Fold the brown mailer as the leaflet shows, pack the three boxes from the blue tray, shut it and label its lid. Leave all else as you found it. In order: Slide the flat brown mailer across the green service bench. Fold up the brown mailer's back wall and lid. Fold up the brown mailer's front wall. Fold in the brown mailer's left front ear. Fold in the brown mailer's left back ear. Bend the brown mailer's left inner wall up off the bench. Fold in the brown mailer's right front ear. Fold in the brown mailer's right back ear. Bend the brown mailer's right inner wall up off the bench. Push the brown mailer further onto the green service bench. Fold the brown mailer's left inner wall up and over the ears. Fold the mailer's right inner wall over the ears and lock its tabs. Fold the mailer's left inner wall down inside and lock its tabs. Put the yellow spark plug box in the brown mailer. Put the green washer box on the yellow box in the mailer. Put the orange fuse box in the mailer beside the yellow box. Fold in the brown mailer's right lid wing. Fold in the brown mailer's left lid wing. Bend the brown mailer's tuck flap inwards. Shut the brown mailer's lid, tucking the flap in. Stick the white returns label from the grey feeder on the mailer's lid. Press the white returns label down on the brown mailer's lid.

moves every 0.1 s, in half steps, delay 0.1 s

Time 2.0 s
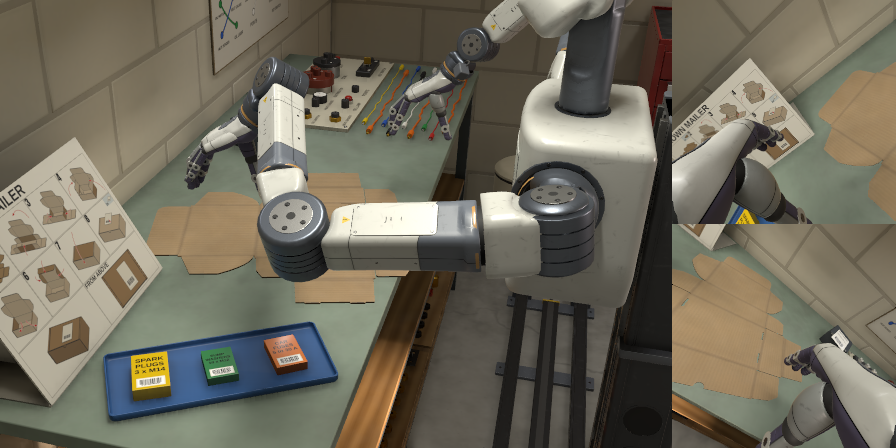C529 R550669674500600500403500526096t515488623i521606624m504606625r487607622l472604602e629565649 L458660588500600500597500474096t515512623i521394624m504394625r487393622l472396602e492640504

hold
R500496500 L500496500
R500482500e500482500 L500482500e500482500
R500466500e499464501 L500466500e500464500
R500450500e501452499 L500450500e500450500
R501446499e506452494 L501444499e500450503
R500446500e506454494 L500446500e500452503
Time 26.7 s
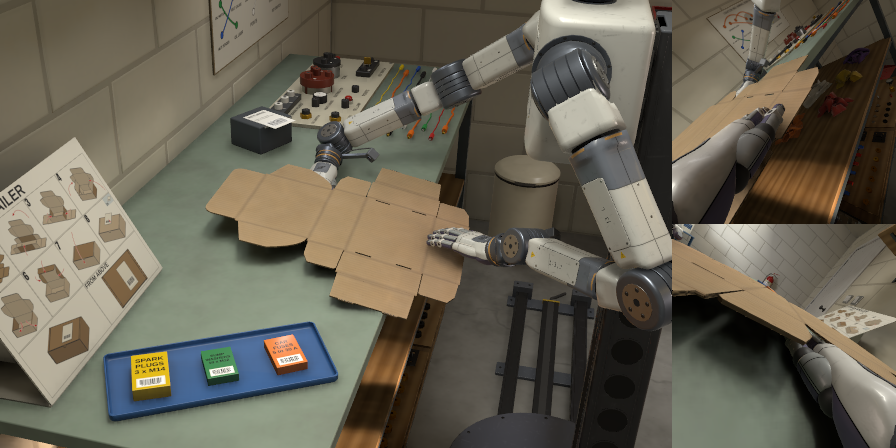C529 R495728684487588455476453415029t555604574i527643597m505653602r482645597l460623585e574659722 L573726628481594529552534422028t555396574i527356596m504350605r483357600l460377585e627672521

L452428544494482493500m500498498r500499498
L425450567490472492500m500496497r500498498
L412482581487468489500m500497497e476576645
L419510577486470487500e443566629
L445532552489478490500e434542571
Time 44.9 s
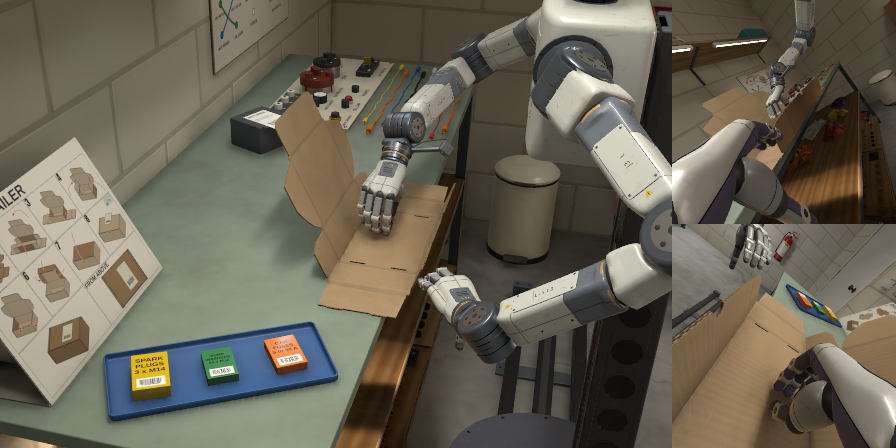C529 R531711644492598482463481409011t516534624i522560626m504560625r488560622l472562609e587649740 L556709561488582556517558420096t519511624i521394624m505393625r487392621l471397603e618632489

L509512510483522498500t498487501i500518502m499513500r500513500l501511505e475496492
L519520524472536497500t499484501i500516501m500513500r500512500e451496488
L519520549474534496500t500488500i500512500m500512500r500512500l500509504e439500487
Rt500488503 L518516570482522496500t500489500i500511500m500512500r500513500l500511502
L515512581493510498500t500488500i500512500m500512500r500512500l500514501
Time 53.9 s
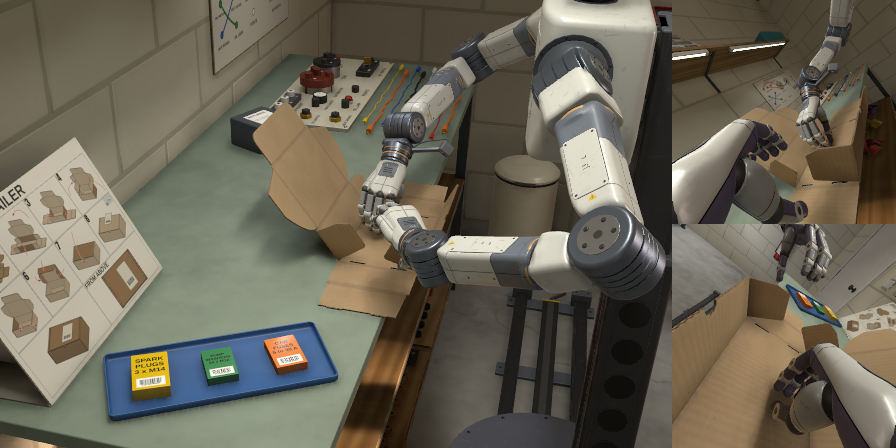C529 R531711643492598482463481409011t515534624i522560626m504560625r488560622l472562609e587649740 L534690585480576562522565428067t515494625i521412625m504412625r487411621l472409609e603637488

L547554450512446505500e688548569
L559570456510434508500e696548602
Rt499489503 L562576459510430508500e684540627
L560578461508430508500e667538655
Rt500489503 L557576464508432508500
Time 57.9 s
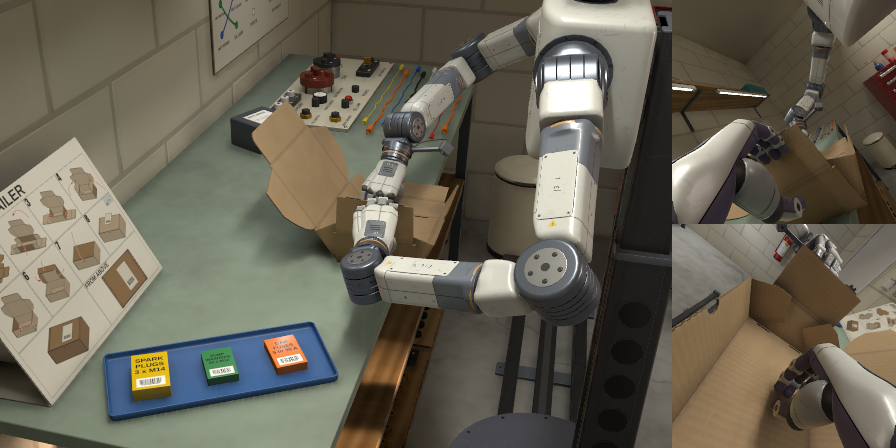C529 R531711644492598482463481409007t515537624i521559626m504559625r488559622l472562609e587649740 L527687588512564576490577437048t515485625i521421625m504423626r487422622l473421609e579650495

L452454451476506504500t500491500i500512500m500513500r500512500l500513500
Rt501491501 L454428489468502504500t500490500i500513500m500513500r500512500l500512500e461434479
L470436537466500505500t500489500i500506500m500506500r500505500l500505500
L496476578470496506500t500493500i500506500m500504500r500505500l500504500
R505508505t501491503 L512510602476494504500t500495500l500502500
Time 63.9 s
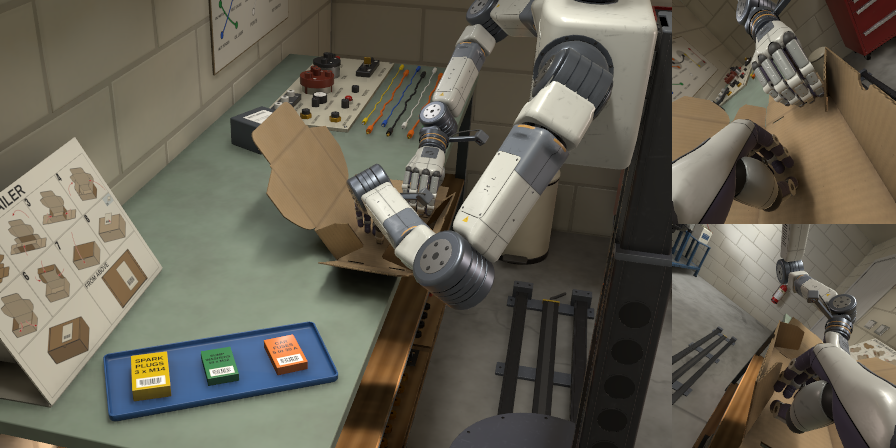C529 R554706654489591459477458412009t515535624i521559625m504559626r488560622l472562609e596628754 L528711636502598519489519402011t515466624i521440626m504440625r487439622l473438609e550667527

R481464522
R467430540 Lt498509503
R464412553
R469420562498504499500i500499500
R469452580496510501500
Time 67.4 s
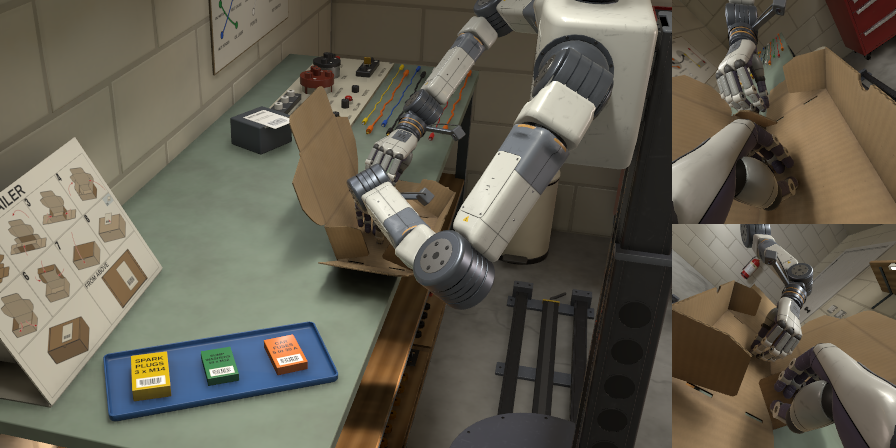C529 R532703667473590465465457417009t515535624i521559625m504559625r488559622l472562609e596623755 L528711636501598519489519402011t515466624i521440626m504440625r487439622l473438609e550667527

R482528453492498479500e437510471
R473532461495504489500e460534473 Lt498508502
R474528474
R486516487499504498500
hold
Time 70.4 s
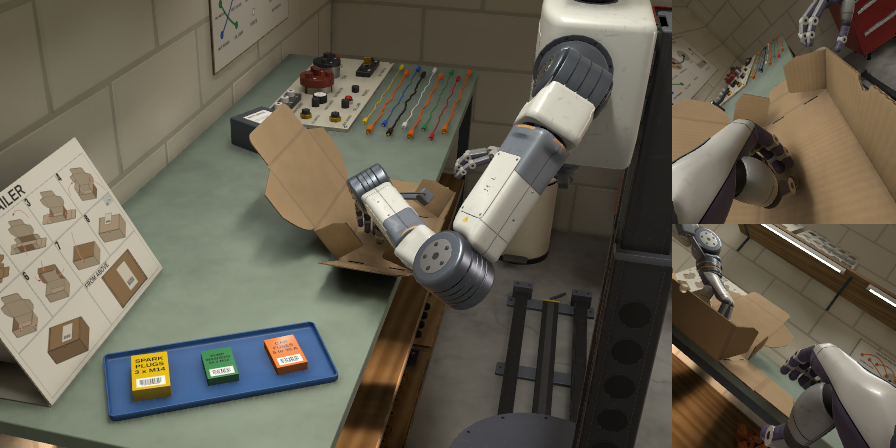C529 R585711688424565503435424502068t515505624i521588626m504588625r488588622l473587610e646646749 L528711636502598519489519402010t515466625i521440626m504440625r487439622l473438609e550667527

R511598495499512502500
R482590501 Lt499510502
R465572507e477542477
R448540514
R442516515
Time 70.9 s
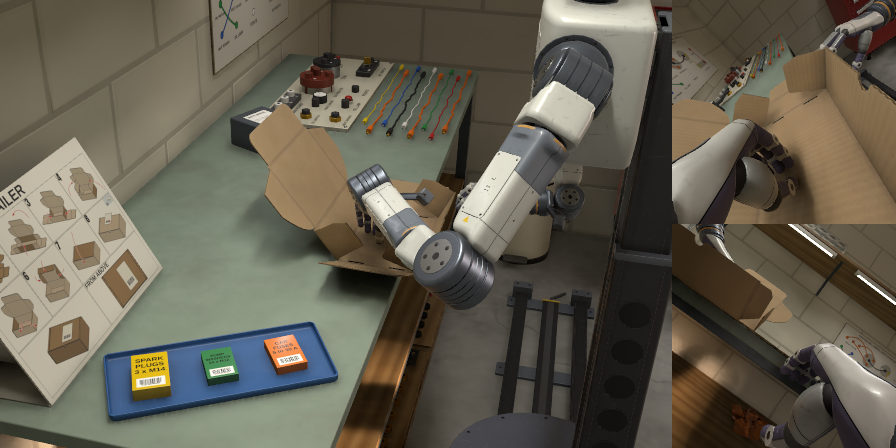C529 R582730689423564506437423506068t515505624i521588626m504588625r488588622l473587610e643659741 L528711636502598519489519402011t515466624i521440626m504440625r487439622l473438609e550667527

R437502519
R444492517 Lt499509503
R464472512
R481454505
R492444502
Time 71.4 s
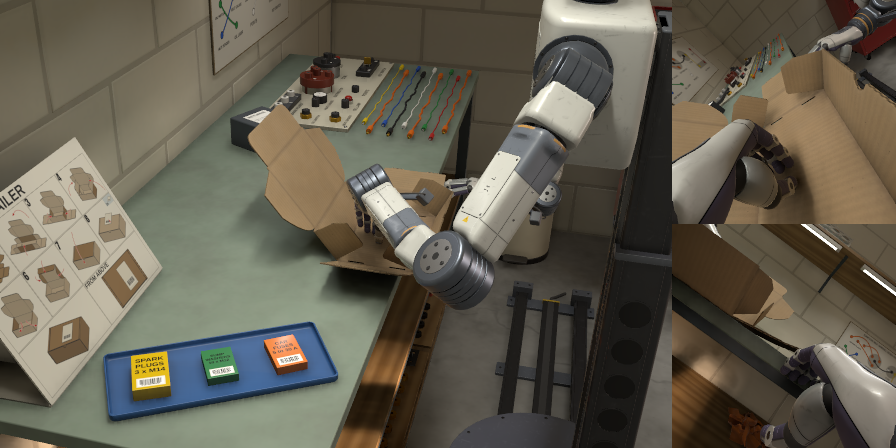C529 R571725692423564506436423506067t515505624i521588626m504587625r488588622l473587610e641656744 L528711636501598519489519402009t514465624i521440626m504440625r487439622l473438609e550667527

R494440502500494500500
R496432501500480500500
R494426500500466500500 Lt501512502
R494422500500456500500
R489424497500450500500
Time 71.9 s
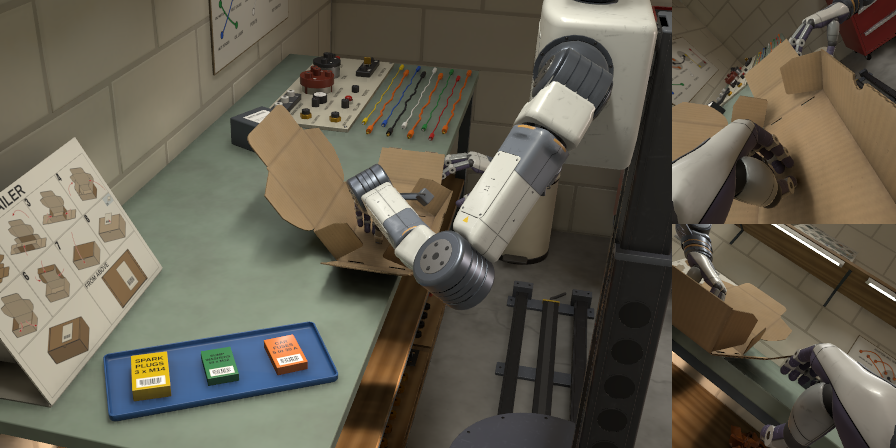C529 R571708691423564492437423493067t515505624i521588626m504587625r488588622l473587610e642639753 L528711636501598519489519402009t514465624i521440626m504440625r487439622l473438609e550667527

R480432489499444498500 Lt502512502
R472442480498438501500
R465448476498434501500
R460456475498434501500 Lt502512503
R452466473497434503500i500502499
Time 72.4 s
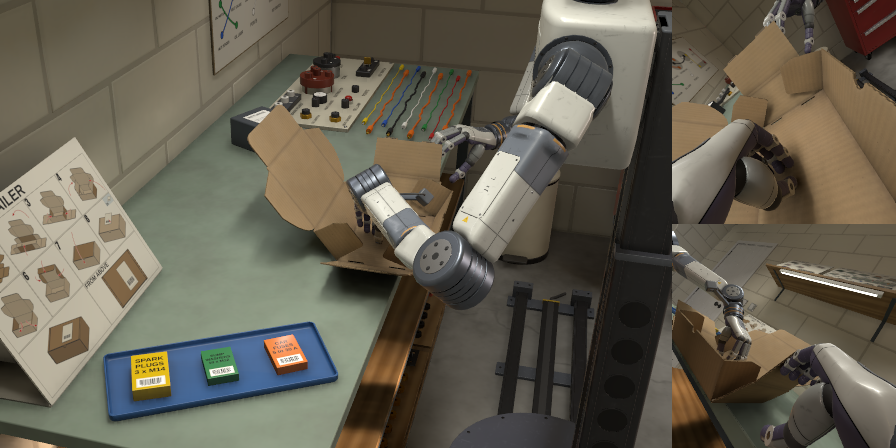C529 R565693685438563454449423462067t515505624i521587626m504588625r488588622l473587610e641621758 L528711636501598519489519402010t514465624i521440626m504440625r487439622l473438609e550667527

R443474472495434503500
R434478468496432501500e430540502 Lt503512503
R438482469498440499500 Lt503513503
R460490482499464498500i501502500
hold
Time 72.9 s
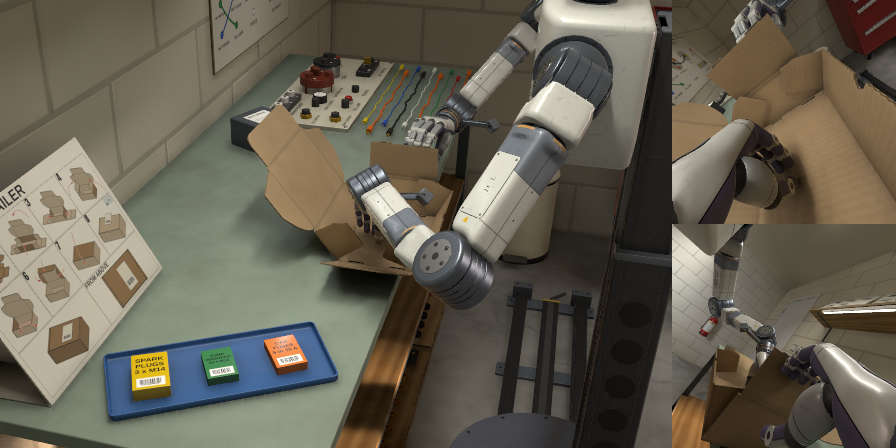C529 R553687677466561429474421444067t515505624i521588625m504588625r488588622l473587610e627629759 L528711636501598519489519402010t515465624i521440626m504440625r487439622l473438609e550667527

hold
R500500500500500500500
hold
Rt500503500i500497501m500498500r500499500l499502499
R501500529504498499500t500512500i499488501m500488500r500489500l499492499
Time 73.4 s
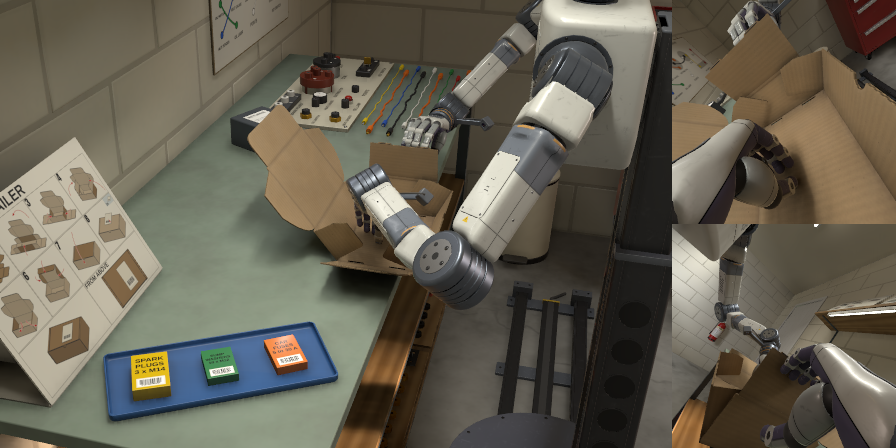C529 R553687677467562428474421444067t515506624i522588625m504588625r488588622l473587610e627629759 L528711636501598519489519403010t515465624i521440626m504440625r487439622l473438609e549667527

R508500568507494496500t500508500i499492500m500492500r500493500l499495499 Lt503513502
R505492592511492495500t500510500i500495500m500498500r500494499 Lt503514502
R499478589516492492500t501522496i500489498m500495498r500495499l500498499
R483450562524494490500t503533492i500482497m500491498r500496500
R464424530529498486500i499483497m500489498l500498500 Lt503513503
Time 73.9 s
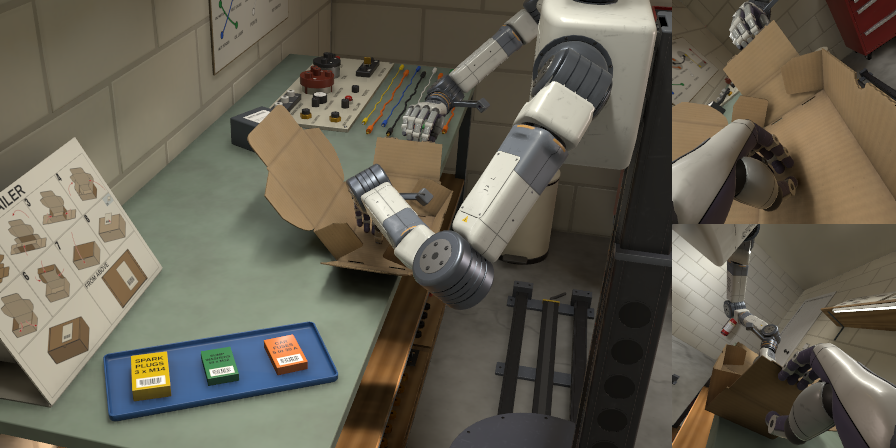C529 R553683695474571435474430434025t516533621i521569624m504576624r488577621l473579609e632620760 L528711636501598519489519403011t515466624i521440626m504440625r487439622l473438609e549667527

R444432484533494475500t499485503i500507501m500500501
R426466447531488459500
R414494423529484447500
R409504421529484445500e330514481
R410504418531486444500
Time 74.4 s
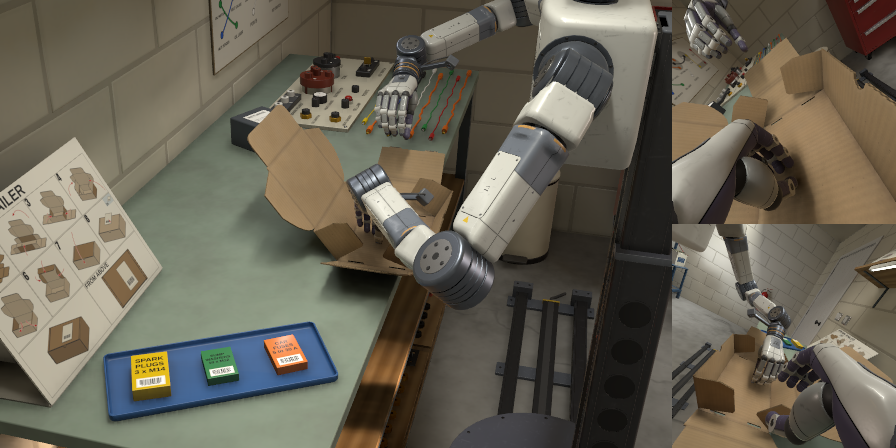C529 R538675684508589455464460416042t515519624i521576625m504575625r488577622l473579609e610621759 L528711636501598519489519403010t515466624i521440626m504440625r487439622l473438609e549667527

R415504419531486444500 Lt503513503
R439502440522490459500
R469502469
R493502496
hold
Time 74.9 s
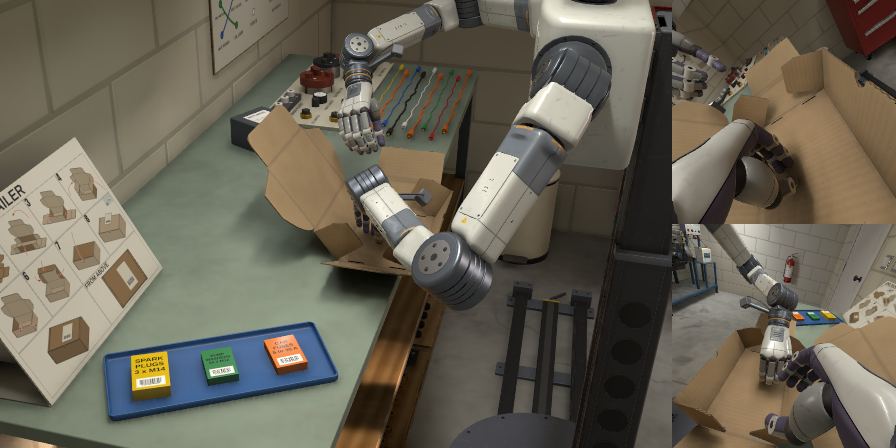C529 R526676673536589470462485409043t515518624i521576625m504575625r488577622l473579609e583619750 L528711636501598519489519403009t516465624i521440626m504440625r487439622l473438609e549667527

R501500504500500500500
hold
hold
hold
hold
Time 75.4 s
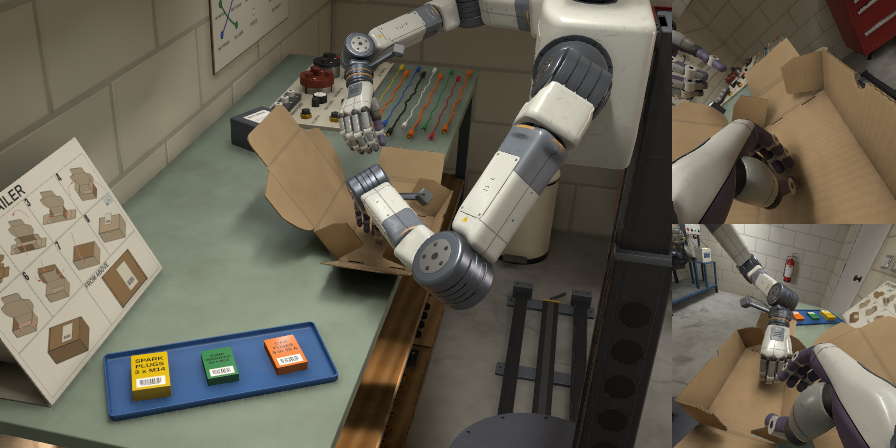C529 R527676673536589471462485409043t515518624i521576625m504575625r488577622l473579609e584619750 L528711636501598519489519403010t515465624i521440626m504440625r487439622l473438609e549667527

R498502501
hold
hold
R499544502501498502500t500504500i500498500m500498500r500497500l500497500 Lt503514503
R497582505502496506500t500507500i500496500m500496500r500495500l500494500
R497592503i500496500m500496500r500495500
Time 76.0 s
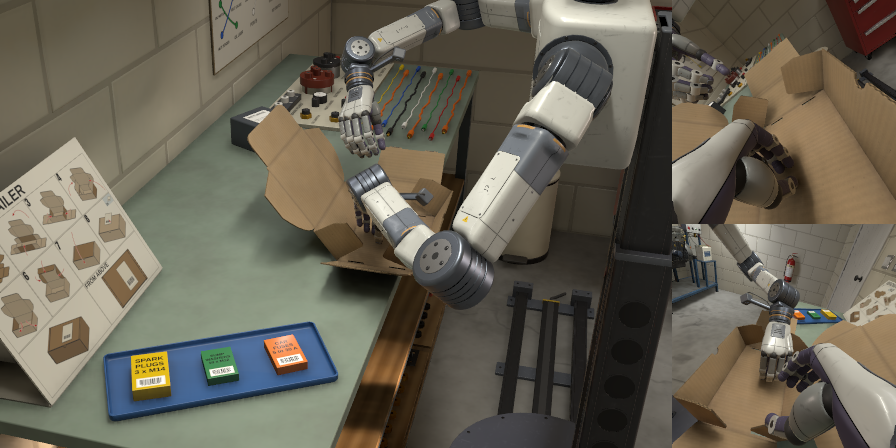C529 R527683673534589471464484408038t515521624i521574625m504574625r488574622l473576609e583622749 L528711636501598519489519403010t515465624i521440626m504440625r487439622l473438609e549667527

R496574499t500505500i500496500m500496500r500495500l500494500
R498562499t500504500i500496500m500496500r500495500l500495500 Lt503514502
R498554499t500504500i500496500m500496500r500494500l500495500
R497534495t500504500i500496500m500496500r500494500l500495500
R496516491t500504500i500496500m500496500r500494500l500495500
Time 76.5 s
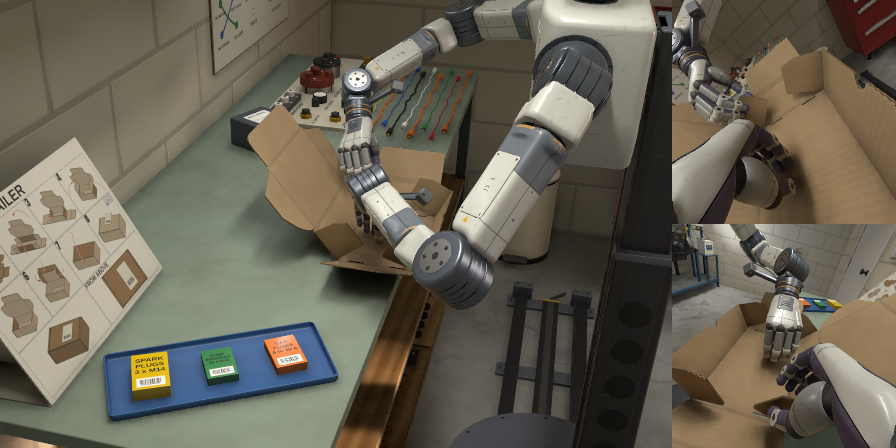C529 R526698673534590472465484408024t515528625i521568625m504567625r488566622l473567609e581629746 L528711636501598519489519403010t515466624i521440626m504440625r487439622l473438609e549667527

Rt500504500i500496500m500496500r500494500l500495500
Rt500504500i500496500m500496500r500494500l500495500
Rt500505500i500496500m500496500r500494500l500495500
Rt500505500i500496500m500496500r500494500l500495500
Rt500505500i500496500m500496500r500494500l500495500
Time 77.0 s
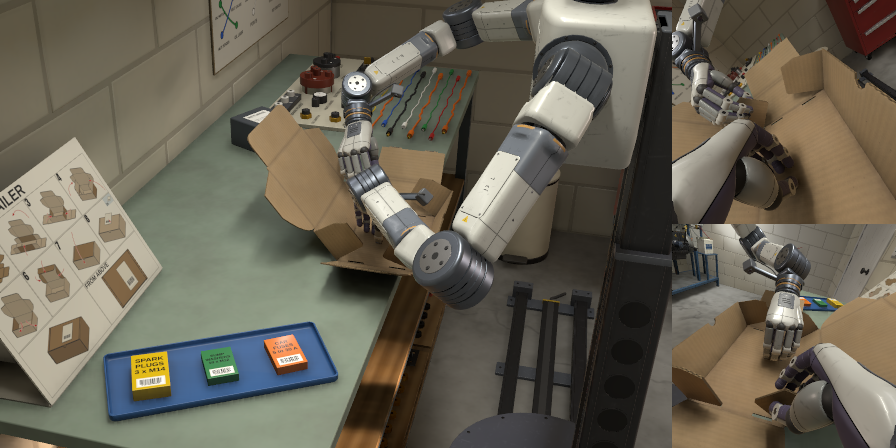C529 R526698672534590472464484408012t515534625i521562625m504561625r488556622l472560609e581630746 L528711636501598519489519403010t515466624i521440626m504440625r487439622l473438609e550667527

Rt500505499i500496500m500496500r500495500l500495500
Rt500506499i500496500m500495500l500495500
Rt500501500i500496500m500495500r500499499
Ri500496500m500495500l501500500
Ri500496500m500495500l501500500
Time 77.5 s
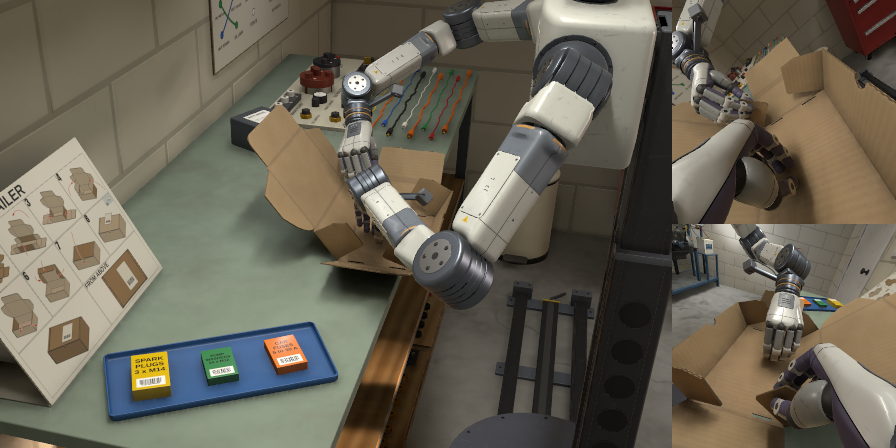C529 R526698672534590472465484408003t515537625i521556625m504554625r487553622l472555609e581630746 L528711636501598519489519403010t515466624i521440626m504440625r487439622l473438609e550667527

Ri500495500
Rt500504499i500499500m500500499
R503504497502500508500t501518494i500494497m500497498r500498499
R511506493505500519500t503529487i499489494m500494496r500497499l500498499
R518508491508500529500t504533483i499484492m501491495r501496498
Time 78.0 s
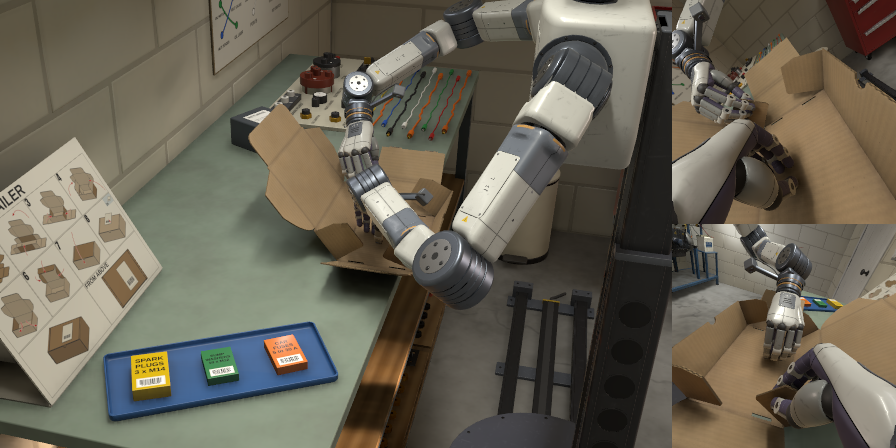C529 R527698671528592473466484407000t516540624i521554625m504553625r487553621l473554609e582629747 L528711636501598519489519403010t515466624i521440626m504440625r487439622l473438609e550667527

R521508492509500533500t504530484i499483491r501495498
R523510492509500533500t503530485i497482491m501490495
R521512492507500533500
R522514496506502531500t503529485 Lt502513503
R522514496508502531500
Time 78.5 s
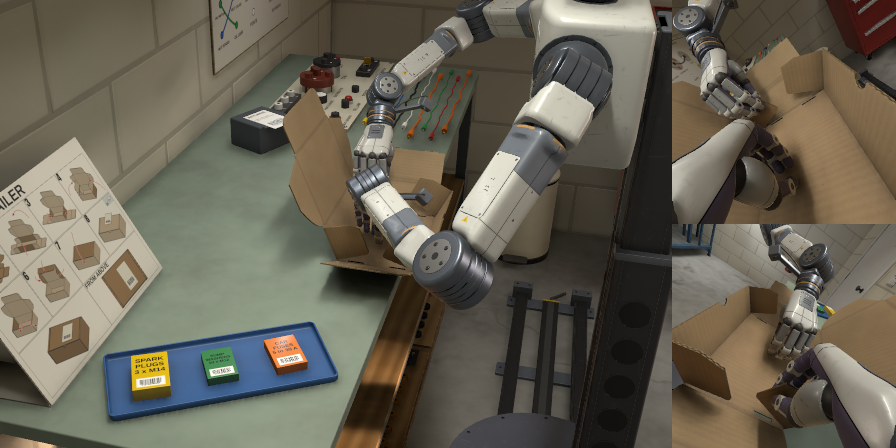C529 R531701670501598480471481406000t517541624i524553625m505552625r488552621l473553609e591627752 L528711636501598519489519403010t515466624i521440626m504440625r487439622l473438609e550667527

R519516495508500531500
R519518495508500531500
R514514496504500524500
R506508498501500512500
hold
